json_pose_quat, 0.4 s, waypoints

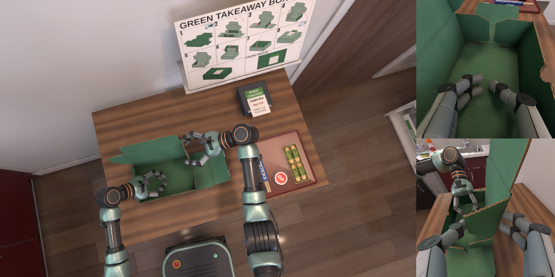R 666 -102 165, 3 85 -53, 100 -4 -1, 55, tips 0 -37 145, 12 37 147, -12 32 146. L 591 24 26, 14 -70 -70, -98 -18 -2, 8, tips 0 13 145, 12 -12 147, -12 -12 146. Base. Camera 491 -146 1147, 21 -4 -98, -20 -98 0
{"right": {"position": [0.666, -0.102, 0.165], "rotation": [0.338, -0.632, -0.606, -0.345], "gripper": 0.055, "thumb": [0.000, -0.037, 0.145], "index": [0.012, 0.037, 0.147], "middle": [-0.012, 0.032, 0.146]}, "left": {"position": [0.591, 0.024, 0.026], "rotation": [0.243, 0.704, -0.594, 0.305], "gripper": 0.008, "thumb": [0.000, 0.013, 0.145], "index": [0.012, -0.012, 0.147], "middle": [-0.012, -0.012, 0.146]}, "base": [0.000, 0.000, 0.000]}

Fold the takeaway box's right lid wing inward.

{"right": {"position": [0.631, -0.177, 0.141], "rotation": [0.329, -0.632, -0.632, -0.304], "gripper": 0.046, "thumb": [0.000, -0.033, 0.145], "index": [0.012, 0.032, 0.147], "middle": [-0.012, 0.031, 0.146]}, "left": {"position": [0.592, 0.024, 0.008], "rotation": [0.245, 0.709, -0.593, 0.292], "gripper": 0.023, "index": [0.012, -0.012, 0.146], "middle": [-0.012, -0.041, 0.153]}}
